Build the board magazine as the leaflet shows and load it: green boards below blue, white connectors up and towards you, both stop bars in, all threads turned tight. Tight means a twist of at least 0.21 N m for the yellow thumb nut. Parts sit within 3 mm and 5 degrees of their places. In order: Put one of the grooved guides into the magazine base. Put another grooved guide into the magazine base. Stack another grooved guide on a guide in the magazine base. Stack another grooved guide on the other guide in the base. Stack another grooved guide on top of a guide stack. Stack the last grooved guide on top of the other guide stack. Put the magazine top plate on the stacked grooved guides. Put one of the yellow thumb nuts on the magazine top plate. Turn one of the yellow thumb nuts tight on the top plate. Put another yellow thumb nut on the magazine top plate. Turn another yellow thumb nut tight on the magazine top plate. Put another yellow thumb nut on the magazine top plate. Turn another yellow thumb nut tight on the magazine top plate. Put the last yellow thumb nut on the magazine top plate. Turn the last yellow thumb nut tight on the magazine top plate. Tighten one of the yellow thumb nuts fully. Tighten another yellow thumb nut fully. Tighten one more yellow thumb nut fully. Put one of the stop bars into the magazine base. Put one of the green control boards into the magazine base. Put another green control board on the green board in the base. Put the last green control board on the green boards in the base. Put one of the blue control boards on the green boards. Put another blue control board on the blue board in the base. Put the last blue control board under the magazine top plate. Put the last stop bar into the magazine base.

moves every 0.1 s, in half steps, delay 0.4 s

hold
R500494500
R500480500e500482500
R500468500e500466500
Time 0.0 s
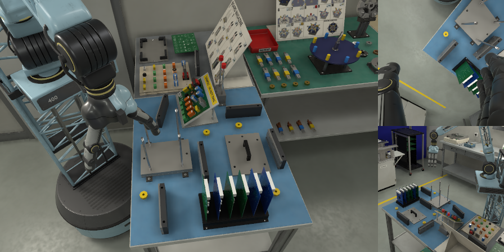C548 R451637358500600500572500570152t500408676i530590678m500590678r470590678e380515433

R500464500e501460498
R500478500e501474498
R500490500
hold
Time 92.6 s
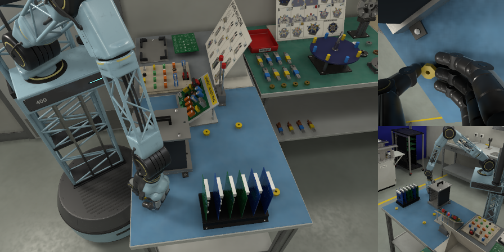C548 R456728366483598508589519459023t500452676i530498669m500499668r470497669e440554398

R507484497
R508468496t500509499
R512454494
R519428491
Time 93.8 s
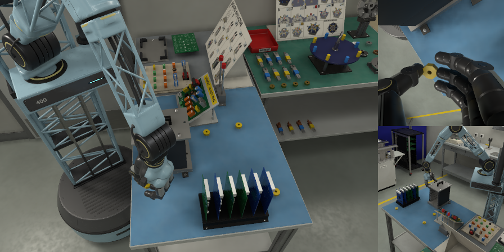C548 R462701364483598508589518458022t500455676i530498669m500501669r470498669e431538409

R488432582502506501500
R491462579500506503500
R492484560
R495498531502502501500
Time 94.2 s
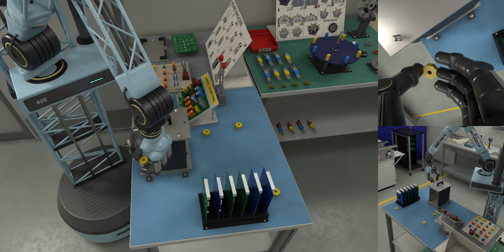C548 R461679374484598509587518454022t500455676i530498669m500501669r470498669e419523422

R500500510
hold
R500500500
hold
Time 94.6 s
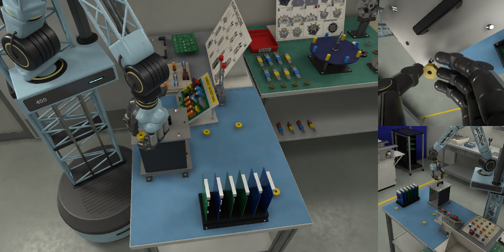C548 R459669389484598509584519450022t500455676i530498669m500501669r470498669e411516433

R497504500
R497508500
R497512500
R499510502
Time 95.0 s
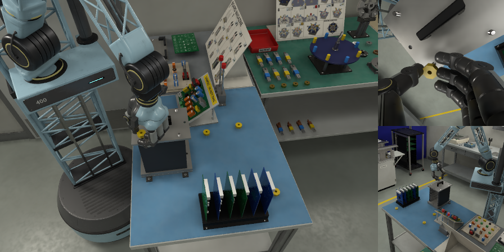C548 R459669390484598510584519450022t500455676i530498669m500501669r470498669e411516433

R499510502
R500510500
R500510500
R500508500
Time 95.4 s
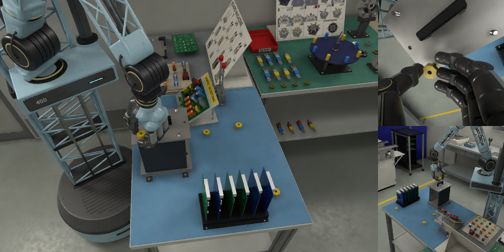C548 R459671390484598510584519450022t500455676i530498669m500501669r470498669e411516433

R500508500
R500508500
R500506500
R500500500
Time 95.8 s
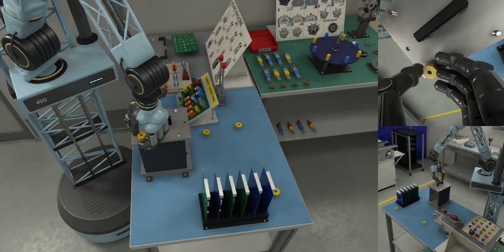C548 R459673390484598510584519450022t500455676i530498669m500501669r470498669e413517432

hold
hold
hold
hold
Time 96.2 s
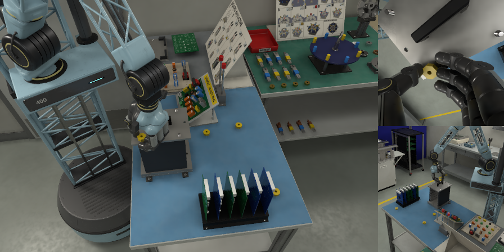C548 R459674390484598510584519450022t500455676i530498669m500501669r470498669e414517432

hold
Rt500503500m500497500
Rt500492500
hold
Rt500492500m500497500
Rt500492500m500497499
Rt500492500m500496499
Rt500492500m500496498
Rt500492499m500495497
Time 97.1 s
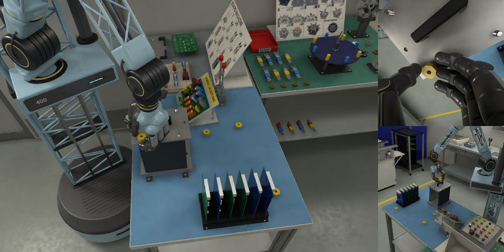C548 R459674390484598510584519450027t500450676i530498669m500500670r470498669e413517432

Rt500494500
Rt500495500
Rm500497498
hold
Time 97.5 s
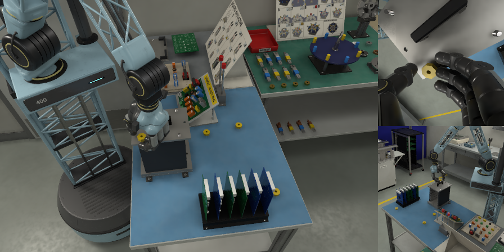C548 R459674390484598510584519450035t500441676i530498669m500500670r470498669e413517432

hold
R502498470496500495500
R508496444494500488500
R515496454495500489500
R523498492m500499500
R528500530
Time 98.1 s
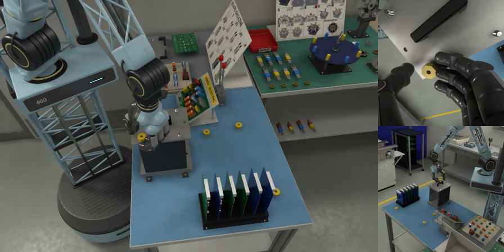C548 R459674390484598510584519450041t500435676i530498669m500500670r470498669e414517432

R530500544
R536498535498502499500t500505500
R543500516t500510501
R546500493t500514501
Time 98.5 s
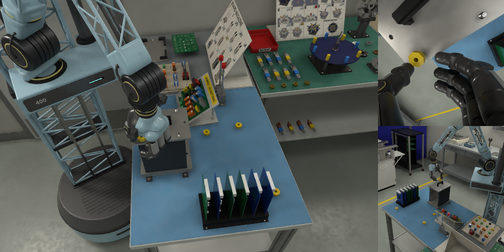C548 R462673383489599507585513450038t500435676i530498669m500497668r470498669e413518429

R545500475t500518502
R540500450t500521502
R525502434
R485502438t500499500
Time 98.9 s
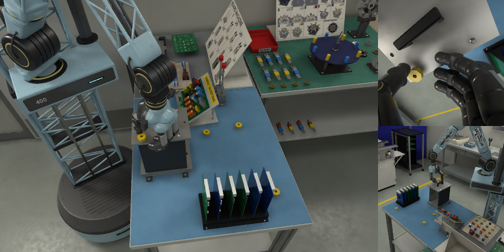C548 R468673390489599506585513449044t500429675i530498669m500496668r470498669e415518432

R446500459t500491499
R432498499t500488499
R446498535
R469500551
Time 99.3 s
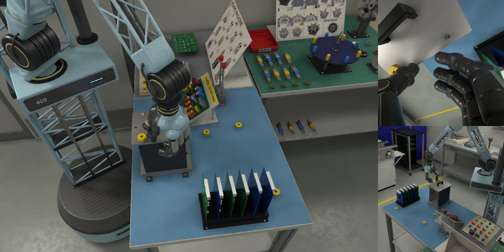C548 R476674381489599506585513449026t500447677i530498669m500496668r470498669e420522428

R487500552t500495499
R507500549t500491499
R526498543t500492499
R536500525
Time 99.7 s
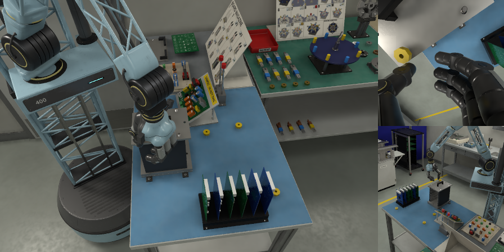C548 R465674379490599506585512449034t500439676i530498669m500496668r470498669e415519427

R539502508t500502501
R542502493t500509502
R544500480t500517503
R542500454t500525502e530522482
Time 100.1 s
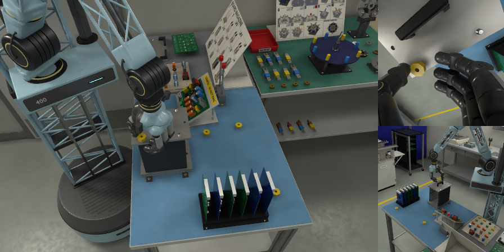C548 R465674388490599506586512450045t500428675i530498669m500496668r470498669e413517431

R527502431t500529501e526522474
R485502435t500515499
R444498458t500496499
R431498500t500487499
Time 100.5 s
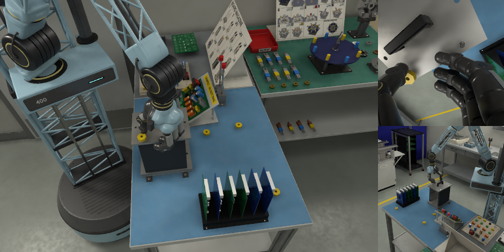C548 R473674388489599506585513449046t500427675i530498669m500496668r470498669e418520431

R447498536t500486500
R470500552
R487500550t500492500
R506500551t500486499
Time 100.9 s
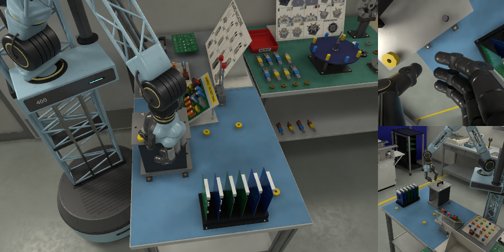C548 R471674376489599507585513449023t500450676i530498669m500496668r470498669e419522426

R527498546t500485498
R538500527t500490498
R537502507t500498499
R539500493t500508501
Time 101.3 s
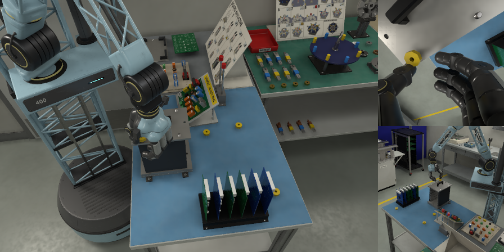C548 R462674383490599506586512451036t500437676i530498669m500496668r470498669e413518429

R543500481t500515502
R541500456t500525502
R527502431t500530501
R484502432t500523500
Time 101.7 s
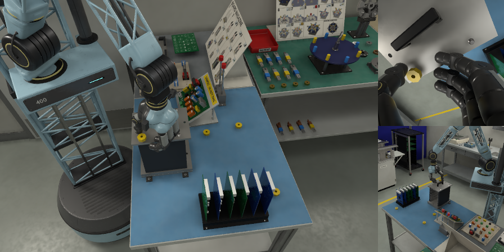C548 R469674389489599506585512449050t500423674i530498669m500496668r470498669e416518432

R447500457t500501500
R433498502t500489500
R446498535t500485500
R469498551t500489500
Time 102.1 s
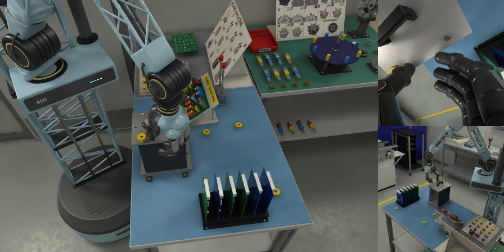C548 R476674381489599506585513449031t500442676i530498669m500496668r470498669e421522428

R487498550t500492500
R505500552t500484499
R526500550t500482497
R538500529t500485497
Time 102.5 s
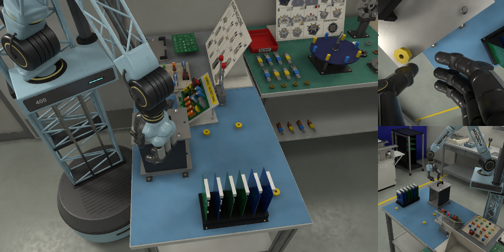C548 R465674379490599506585512449030t500442676i530498669m500496668r470498669e415519427

R539502508t500494499e526512508
R540500492t500507501
R542500483t500513502
R538500456t500524503
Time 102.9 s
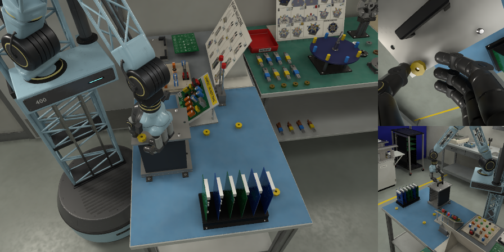C548 R465674388490599506586512450045t500427675i530498669m500496668r470498669e413517431

R531502436t500529502
R516502446t500528501
R505502476t500509500
Rt500493500
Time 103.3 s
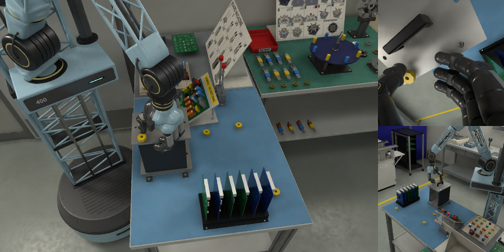C548 R473674388489599506585513449050t500423674i530498669m500496668r470498669e418520431

Rt500486500
R495500497t500488500
R467498484t500492500
R440498477
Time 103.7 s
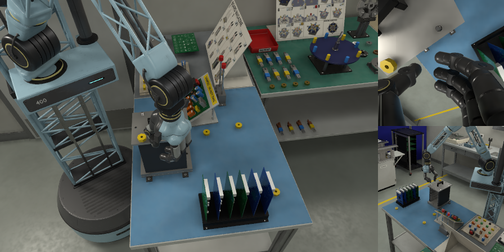C548 R477674379489599507585513449022t500451676i530498669m500496668r470498669e422523427

R432498499
R447500534
R469500554
R487500550t500498499
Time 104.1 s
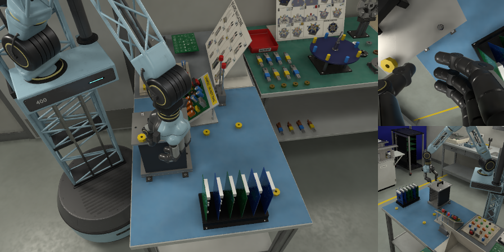C548 R475674378489599506585512449035t500438676i530498669m500496668r470498669e420523426

R508500547t500497499
R526498540t500497499
R536500525t500501500
R541500507t500504501
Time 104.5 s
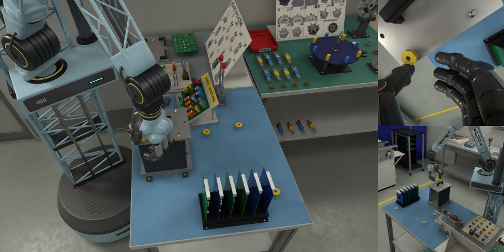C548 R463674381490599506586512450037t500436676i530498669m500496668r470498669e414518428

R545500492t500508502
R547500479t500514503
R542502454t500520503
R533502435t500522503
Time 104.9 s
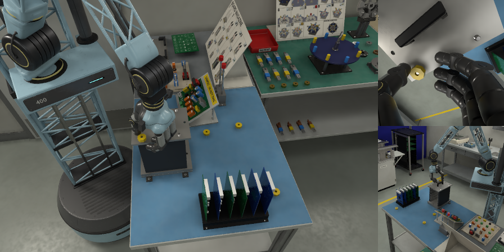C548 R466674389489599506586512450044t500429675i530498669m500496668r470498669e414518432

R517502451t500510501
R507500480t500496499
Rt500490498
Rt500490498
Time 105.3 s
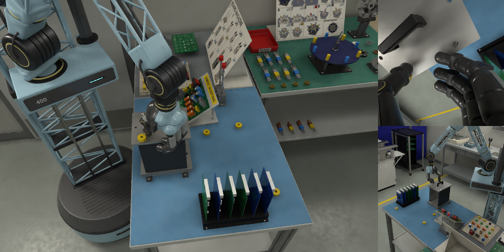C548 R475674386489599506585513449036t500437677i530498669m500496668r470498669e419521430

Rt500493499
Rt500496499
R483498493
R453500477
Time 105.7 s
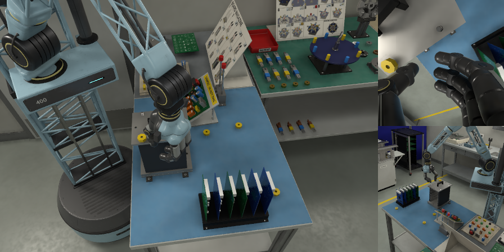C548 R477674379489599507585513449031t500442677i530498669m500496668r470498669e421523426

R433500484
R438498518e468478517
R459498544e478478528
R479498547
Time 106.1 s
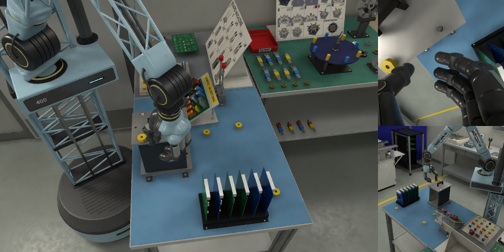C548 R476674379489599506585512449037t500436676i530498669m500496668r470498669e421523426

R496500541t500497500
R509500539t500496500
R519500533t500497501
R525500523t500500501
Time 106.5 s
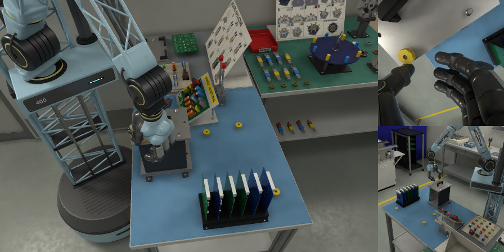C548 R464674380490599506586512450036t500437676i530498669m500496668r470498669e414519428

R529500511t500505502
R532500503t500510502
R537500504t500515501
R542498510t500519500
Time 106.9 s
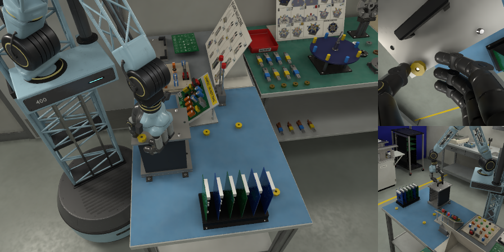C548 R464674387489599506586512450044t500429676i530498669m500496668r470498669e414517431

R519500518t500521499
R475500524t500510498
R439500511t500496499
R429498482t500489500
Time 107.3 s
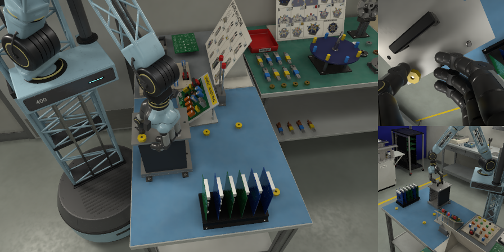C548 R470674390489599506585513449043t500430676i530498669m500496668r470498669e417519432

R448500470
R475500480t500493500
hold
hold
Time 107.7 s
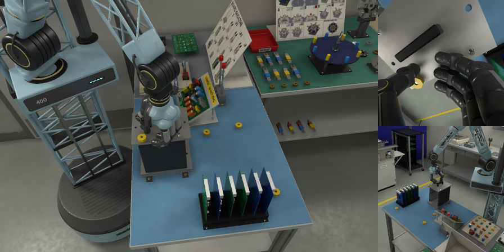C548 R467674393489599506585512449026t500447675i530498669m500496668r470498669e414517434

hold
R498500496502510504500
R497500493504522505500
R497500490504530505500
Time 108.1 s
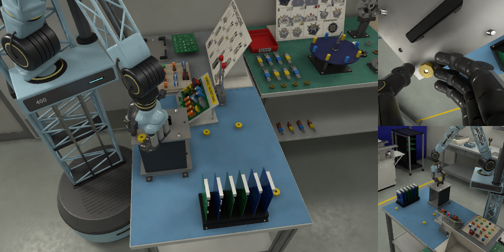C548 R460674389490599506585512449036t500437676i530498669m500496668r470498669e411516432

R496500492502530504500
R493500495500526500500
R493502500500520500500
R492504501500516500500
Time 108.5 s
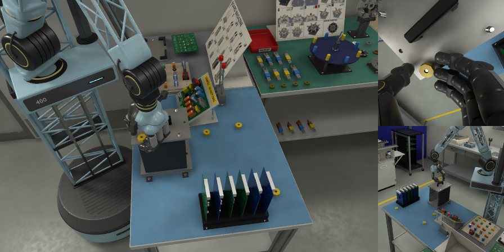C548 R460674389488599508581514443037t500436676i530498669m500496668r470498669e412517431

R493504503500514500500
hold
R497500500500504500500
hold
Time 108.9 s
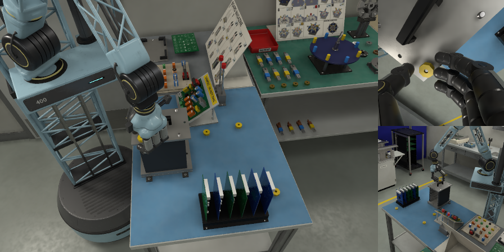C548 R459674388489599511569516430037t500436676i530498669m500496668r470498669e412517431

hold
Rt500515500
Rt500523500m500496496
Rt500522500m500489492
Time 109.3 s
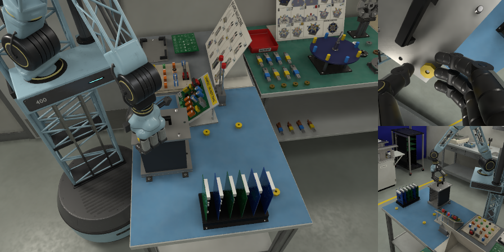C548 R458675388490599512564516425038t500436676i530498669m500497668r470498669e412517431

Rt500519500m500490493
Rt500519499
Rt500521498
Rt500522497
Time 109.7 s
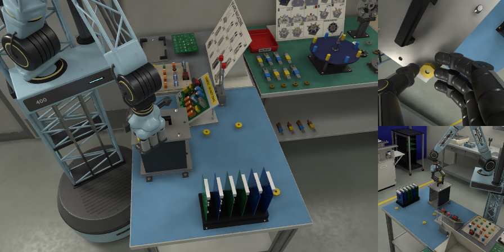C548 R458675388490599512564516425023t500450676i530498669m500497667r470498669e412517431

Rm500488493
Rt500520497
Rm500487492
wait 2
R499502494498514499500
R496502492498530499500
R494502491498538499500
R494502491498538499500
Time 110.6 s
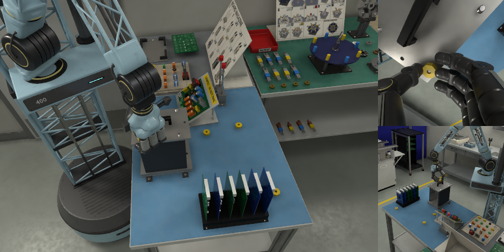C548 R458674388489599513564517425021t500454677i530498669m500499668r470498669e412517431

R493502493498538499500
R493502493498540499500
R492502494498540499500e499498509
R492502494498540499500
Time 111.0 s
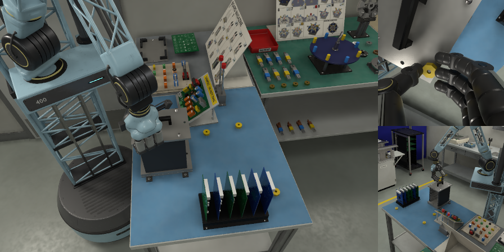C548 R457674388492599514548517414021t500454677i530498669m500499668r470498669e412517431

R492502494498538499500
R491502496497538500500
R491502496497540500500
R491502496497540500500
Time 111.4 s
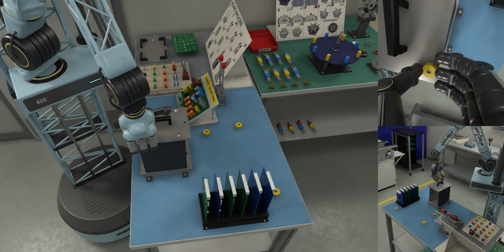C548 R456674387496599516524517404021t500455677i530498669m500499668r470498669e411516431

R490502497498540499500
R490502497500536500500
R492502497500524500500
R495502497497512500500
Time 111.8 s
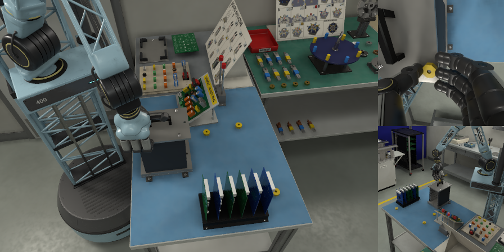C548 R454674387500599516498516401021t500455677i530498669m500499668r470498669e410516433

R497502498497504500500
hold
R498502496500504500500
R494502498500516500500
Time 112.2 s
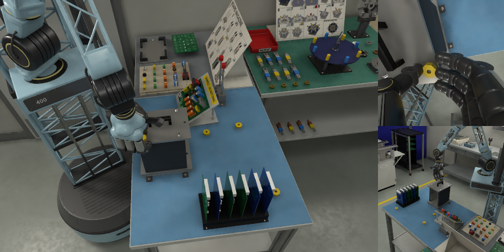C548 R453675387503599517478517404021t500455677i530498669m500499668r470498669e409515433

R491502499497530500500
R490502500497540500500
R489502502499542502500
R489502502499542502500
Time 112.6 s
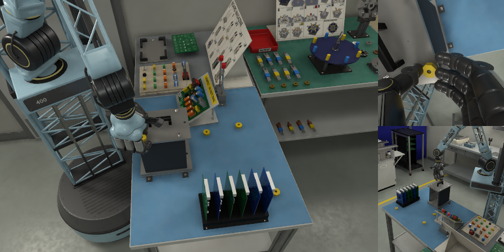C548 R453674387504599516476517404021t500455677i530498669m500499668r470498669e409515434

R489502502499540502500
R492502501497526500500
hold
hold
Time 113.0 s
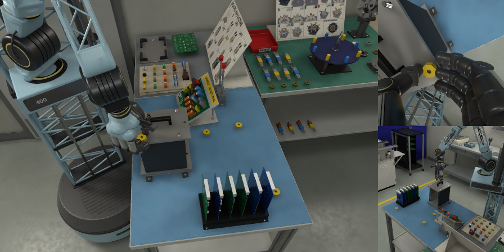C548 R451674388507599515452516414021t500455677i530498669m500499668r470498669e407514435

Rt500492500m500498501
Rt500477498
R497502498t500477498m500496501
R500502500500502500500t500477497
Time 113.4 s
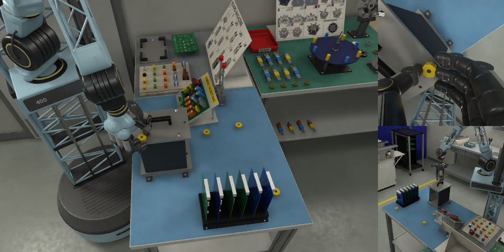C548 R450674388510599513441516421021t500454677i530498669m500499668r470498669e406513437

Rt500488499m500497500
Rt500497500m500497499
Rt500503501m500498497
R500500503m500500497
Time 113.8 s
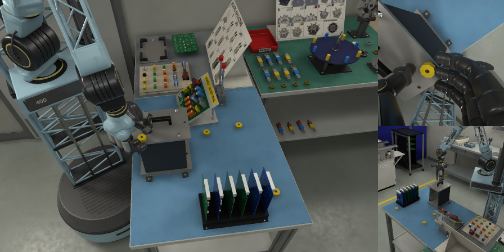C548 R450675388509599513440516421038t500436676i530498669m500498670r470498669e406513437

Rt500503501m500501498
Rm500501498
Rm500499498
Rm500498499
R498496499m500496500
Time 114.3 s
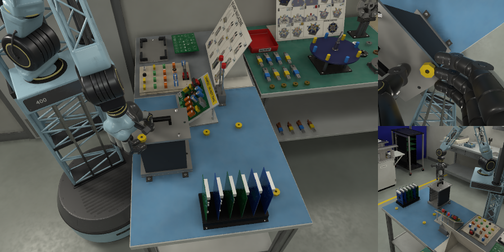C548 R450675388510599513440516422044t500430676i530498669m500498669r470498669e406513437

R496474495m500494500
R499448494500498500500m500494500
R519422504500486500500m500496500
R548414519500470500500t500502500m500501501
R584434537502454501500m500503500
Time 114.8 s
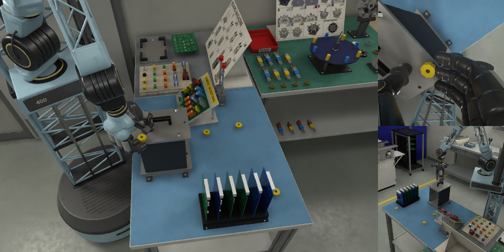C548 R450674388509599513440516422043t500432676i530498669m500498669r470498669e406513437

R609466550502444501500t500503499m500504500
R622498559502440501500e567524508
R624516563503440500500e581532506
R619532567504440498500
